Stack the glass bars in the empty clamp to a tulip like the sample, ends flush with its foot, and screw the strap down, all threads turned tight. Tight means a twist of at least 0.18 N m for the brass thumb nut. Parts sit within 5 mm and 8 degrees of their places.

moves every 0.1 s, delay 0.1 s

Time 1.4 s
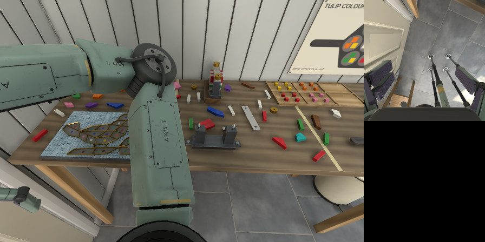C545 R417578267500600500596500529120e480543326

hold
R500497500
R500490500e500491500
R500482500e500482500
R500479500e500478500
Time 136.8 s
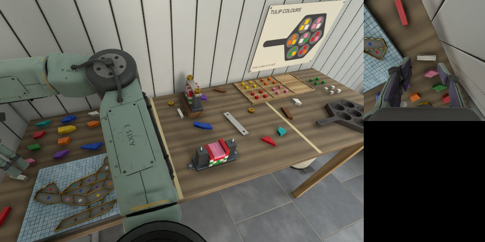C545 R375604307501600500403501522056e464545322

R499500501500501501500
hold
hold
hold
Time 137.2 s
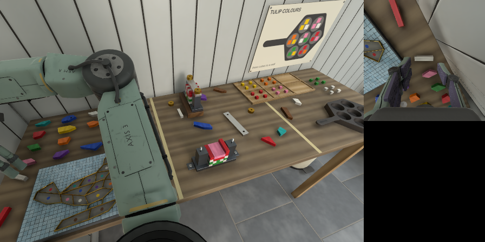C545 R374604307500600500403500524056e463545322

R500505501
R500511501
R500520501
R499524500
R500522500
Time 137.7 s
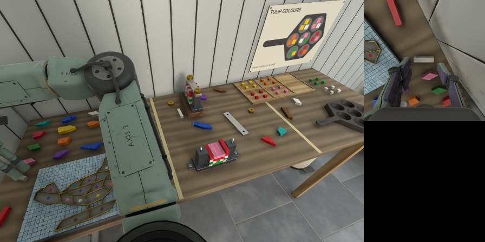C545 R374608307500600500403500524056e463547323

R500514500
R500506500
hold
hold
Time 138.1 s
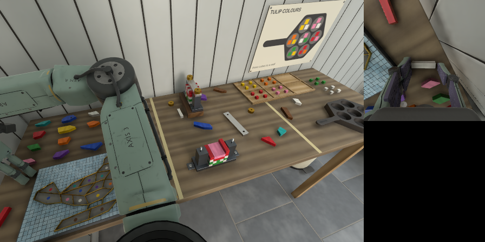C545 R374615307500600500403500524056e462550323

hold
R500500500500500500488
hold
hold
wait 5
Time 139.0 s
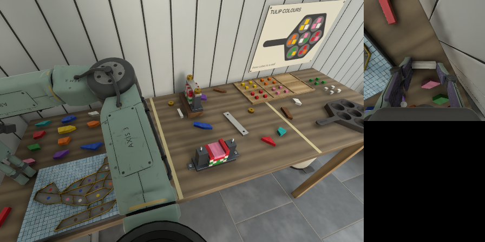C545 R374615307500600500403500524050e462550323

hold
hold
R500500500500500500493
R500500500500500500504
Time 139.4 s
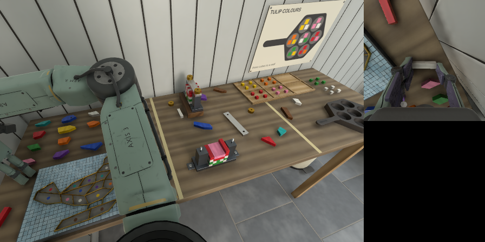C545 R374615307500600500403500524049e462550323

hold
hold
R500495500
R500487500
R506476501500498500500
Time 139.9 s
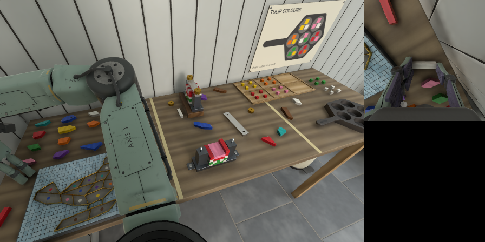C545 R374613307500600500403500524049e463549323

R516467502500494500500
R531469503500488500500
R546479504500482500500e543494509
R554490505500479499500
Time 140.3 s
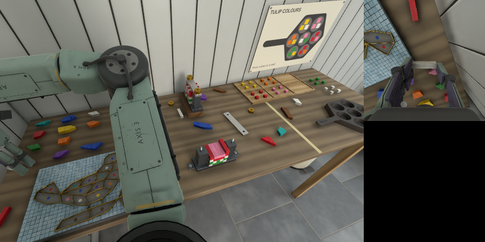C545 R383602308499600501401499511049e469544324

R556494506499478499500
R557494506499477499500
R557494505500477499500
R558494506500477499500
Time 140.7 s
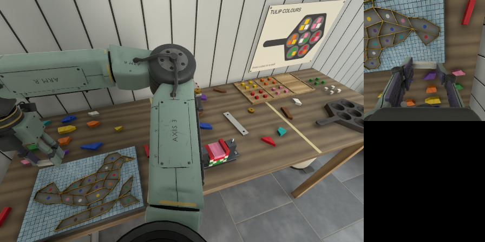C545 R406598310499600500402499479049e492544327

R557495506499477499500e555514497
R557495506499477499500e554519495
R558495506500477499500
R558494506500477499500e556509482
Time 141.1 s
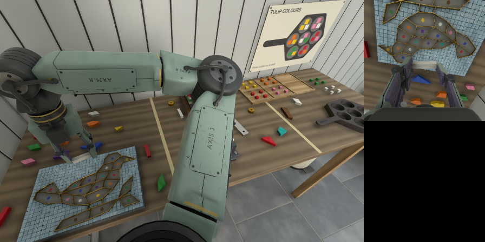C545 R430596312499600500414499449049e516549325

R557494505500477499500e556500474
R557494505500477499500e556496467
R557494506500477499500e555494461
R558494506499478499500e552497457
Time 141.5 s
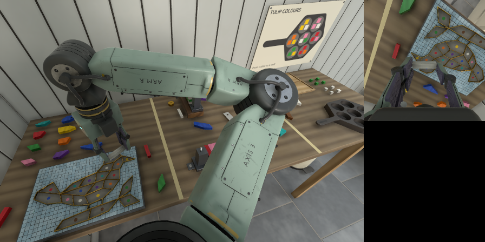C545 R454594315499600501436500423049e540551315

R557494505499478499500e548499454
R558494506500477499500e544501451
R557493506500477499500e540496446
R557494506500477499500e534491441
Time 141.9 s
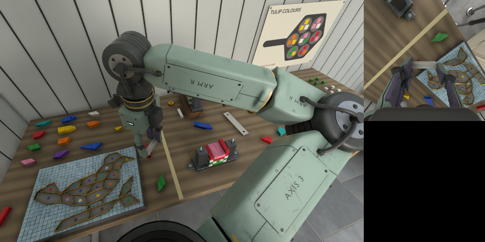C545 R481591317499600500467500406049e565551290

R557494506500477499500e528495444
R557494506500477499500e523497446
R557495506500477499500e518497448
R556498506500478499500e513497452
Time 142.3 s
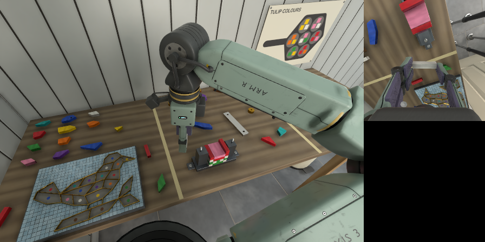C545 R502588319499600500495500400049e573550272

R555499505500478499500e510501458
R546500504500481499500e505498467
R534500504500486499500e503497476
R519500503500492499500e501498488
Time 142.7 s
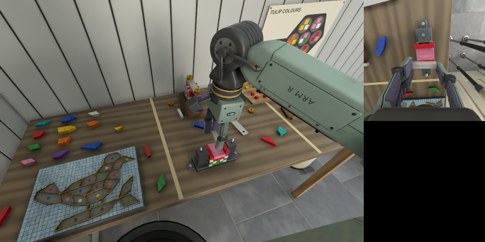C545 R523588321500600500524500403049e577550253

R508500501500496500500
hold
hold
hold
R498505501
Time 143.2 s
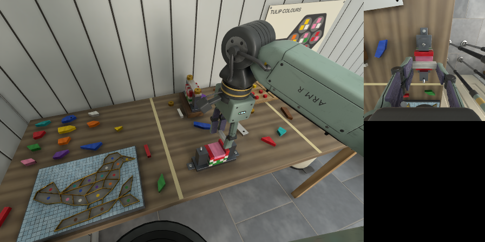C545 R526588321500600500529500404049e578549250

R498511501
R498519501
R498523501
R499521500
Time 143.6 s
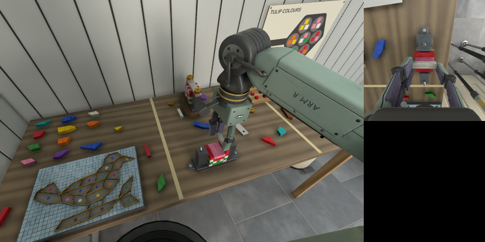C545 R526594321500600500529500404049e579553251

R500514500
R502508500
R503505500
R502502499
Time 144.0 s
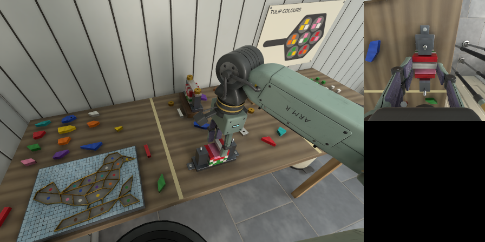C545 R526599321500600500529500404049e579555250

hold
hold
hold
R501501500500500500510
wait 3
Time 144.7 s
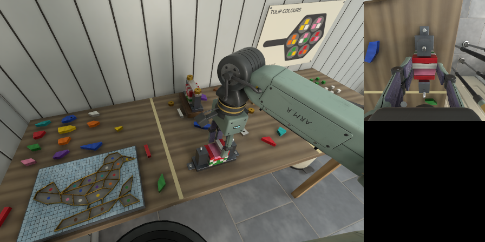C545 R526599321499600500529500404049e580555250

hold
R500500500
hold
hold
R500496500
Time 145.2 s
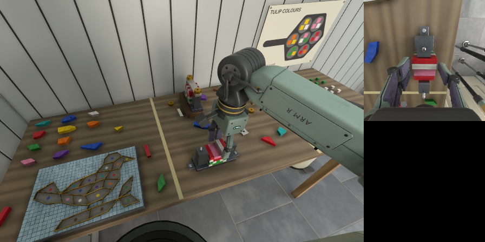C545 R527600321500600500529500404059e580555250

R500488500
R497476501500500500503
R491465501500500500503
R479468502500499500500
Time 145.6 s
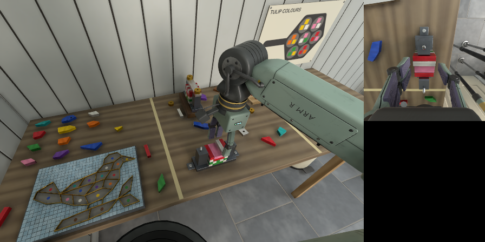C545 R526595321500600500529500404060e579553250

R462486504500498500500e489478525
R450501506500497500500
R446508507500497500500
R447512506500497500497
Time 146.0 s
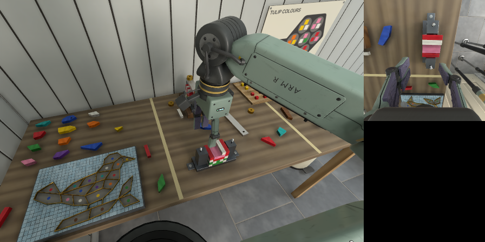C545 R509588323500600500532500405062e573543265

R449517506e483499545
R448520506500498501500e482509550
R450522506500498501500e479508548
R451522506500497501500e475503544
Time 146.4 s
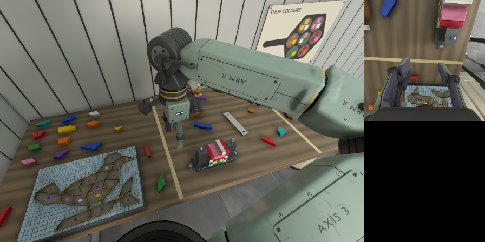C545 R488594326500600499535499406059e564543285

R453521505e474513546
R460517504501498501500e476516540
R471513503501498501503e481510527
R484507502501499501503
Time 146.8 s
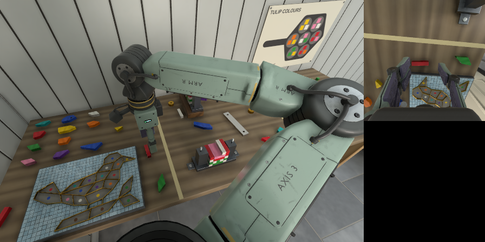C545 R471602328500600499538499407059e556547298

R494503501
hold
R500500500500500500500
hold
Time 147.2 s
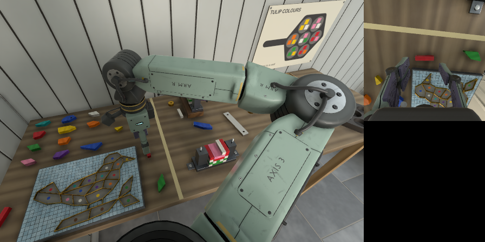C545 R467604329500600500539500408062e553547302

hold
hold
R500505500
R501511500
R501520500
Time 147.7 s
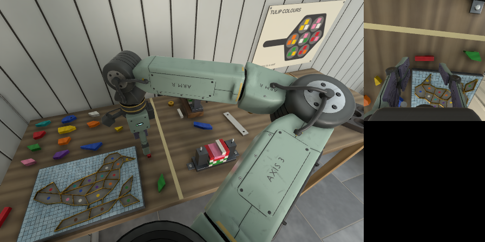C545 R467605329500600500539500408062e553547302

R501524500
R500522500
R500514500
R500507500
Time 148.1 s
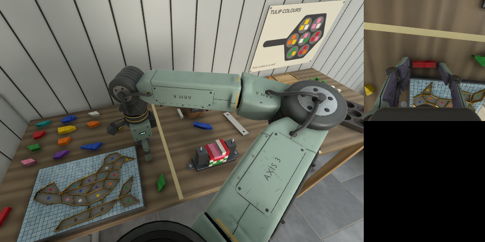C545 R467614329500600500539500408062e554552303

hold
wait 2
R500499500500500500482
R500500500
hold
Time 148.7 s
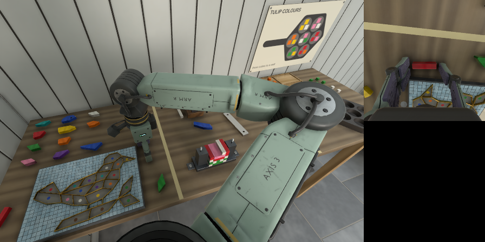C545 R467615329500600500539500408060e554552303

hold
hold
hold
R500500500500500500493
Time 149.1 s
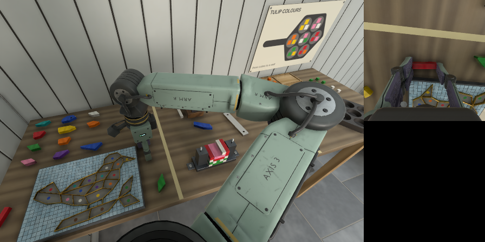C545 R467615329500600500539500408049e554552303

R500500500500500500504
hold
hold
R500496500
R500489500
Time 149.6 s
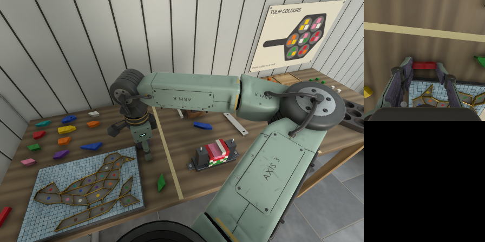C545 R467615329500600500539500408049e554552303

R503478500
R508467499
R519463497
R533468495500502500500
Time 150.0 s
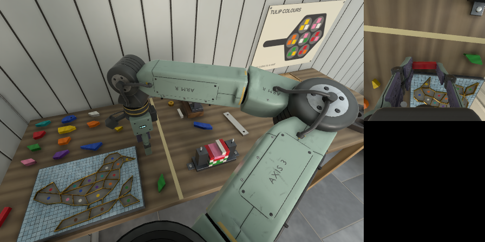C545 R471602328500600501539501408049e557547299

R543476494499503500500
R547480494
R549481494500502499500
R548482493500503499500
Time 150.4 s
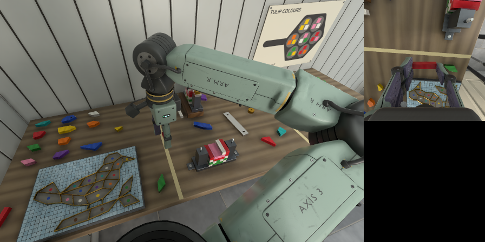C545 R490593325499600500536501407049e568549283

R549484493499503499500e521505459
R549490494499503499500e516495453
R549495494500503499500e514496452
R549498493500503499500e511496452
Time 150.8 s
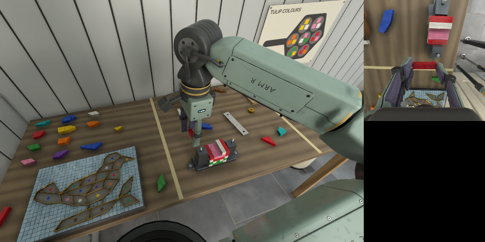C545 R510588322500600500531500405049e575549263

R541500494e506494460
R529501497e503495473
R516500498500501500500
hold
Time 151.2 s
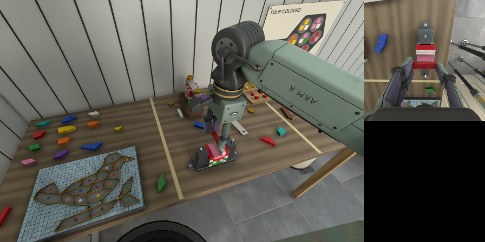C545 R523588320500600500529500404049e577548251

R501500500
R499500501500500499500
hold
R500500500
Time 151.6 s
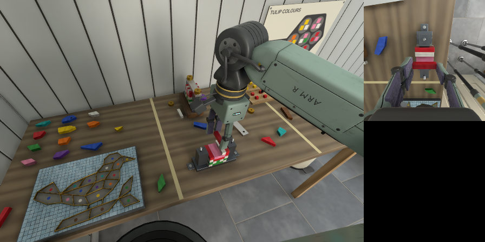C545 R524588321500600500529500404049e577548251

R500503500
R499508500
R498515500
R498521500
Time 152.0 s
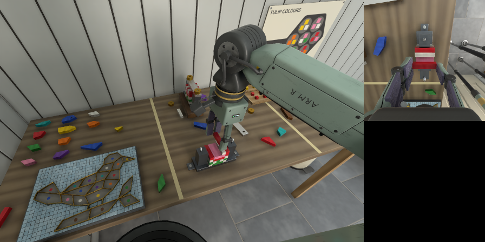C545 R523591321500600500529500404049e578550251

R499522501
R500518501
R501512500
R502506499
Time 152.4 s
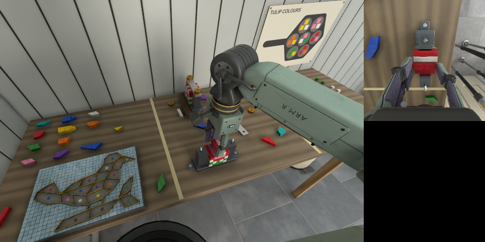C545 R523599321500600500529500404049e579553252

R502503499
hold
R501500500
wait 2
R501501500500500500510
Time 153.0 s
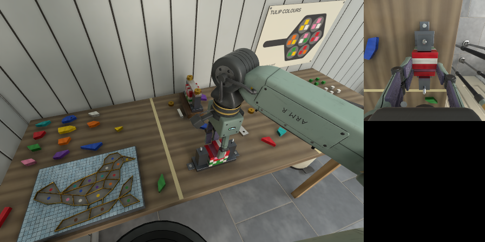C545 R524600321500600500529500404049e579554251

hold
hold
hold
hold
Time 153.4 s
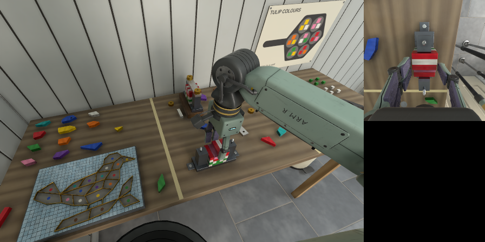C545 R524600321500600500529500404059e579554251

hold
R500495500
R500488500
R498476503500500500503
R496464507500500500503
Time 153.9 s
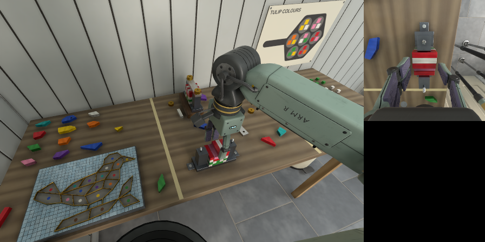C545 R524597321500600500529500404059e578552251

R490463518500499499500
R482478533501499497500
R476490545501499496500e479477548
R474496549501499496500e476483552
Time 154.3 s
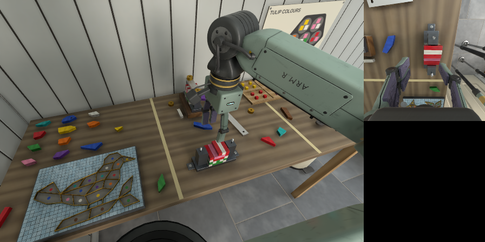C545 R519584331502600501530500405062e572542266

R474497548502499496500e477496554
R474497548502499496500e476503554
R474498550502499496500e471501551
R474500550502499496500
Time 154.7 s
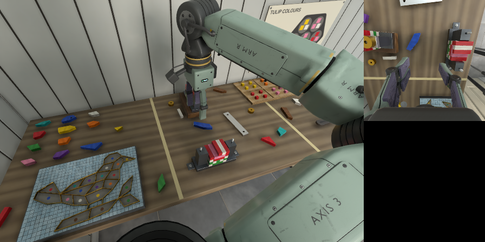C545 R509583348507600502531499405062e565541283

R475508546503499497500
R478519541503499497500
R482532535502500497500
R487542526
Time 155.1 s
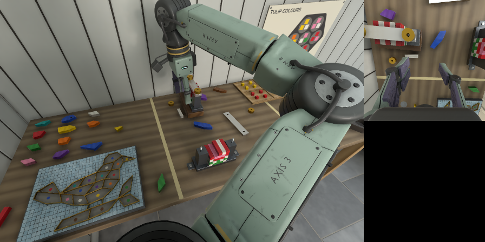C545 R498587369513599504532499405062e550543303

R491541517501499499500
R495530510501499499500
R497517506
R499508503
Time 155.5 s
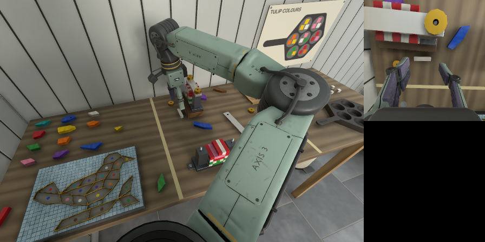C545 R495601376515599504533499406062e548548307

R500502500501500500500
hold
R500500500
R500503500
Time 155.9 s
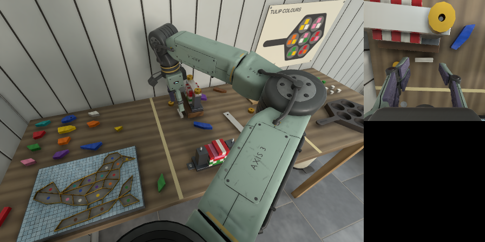C545 R495603376515599505533500405062e548549308

R500508500
R500516500
R500523500
R500524500
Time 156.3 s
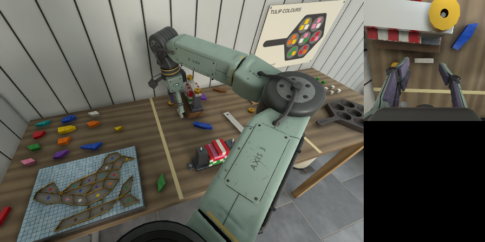C545 R495607376515599505533500405062e548551309

R500518500
R500511500
hold
hold
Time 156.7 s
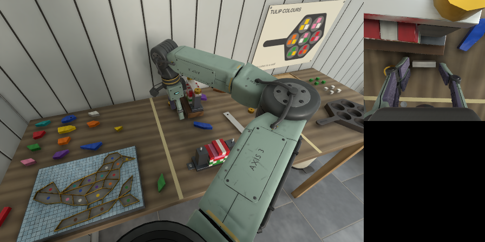C545 R495614376515599505533500405062e549554309

hold
hold
R500500500500500500482
hold
hold
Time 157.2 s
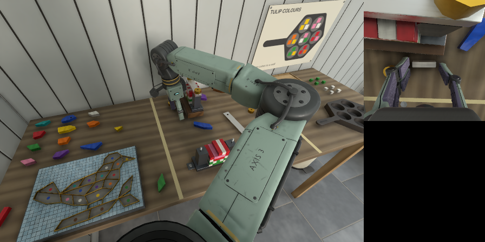C545 R495614376515599505533500405061e549554309

hold
hold
hold
hold
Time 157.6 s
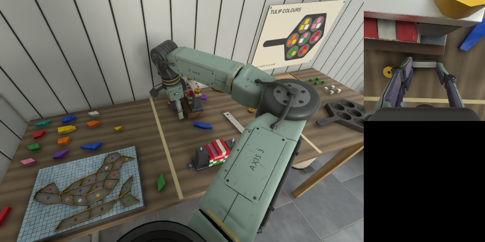C545 R495614376515599505533500405049e549554309

R500500500500500500493
R500500500500500500504
hold
R500499500
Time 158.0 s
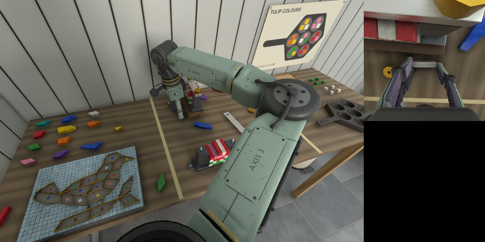C545 R495614376515599505533500405049e549554309

R500493500
R500483500
R501468498
R503456495
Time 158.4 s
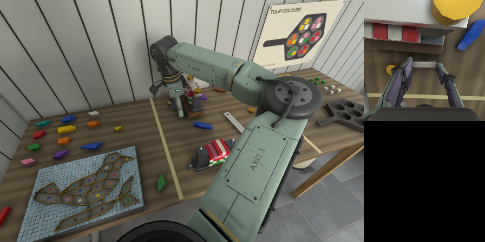C545 R495607376515599505533500405049e548550308

R505450489
R508452483
R512459474500501500500
R515467466
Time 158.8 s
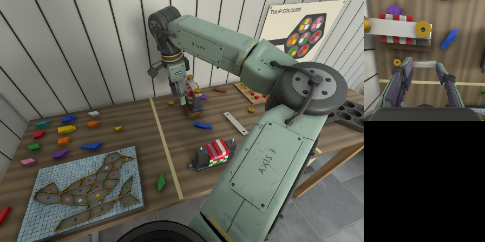C545 R498587369515599506532501405049e551541301

R519483459499501500500
R521496454
R522504452499501500500
R523506450499501500500
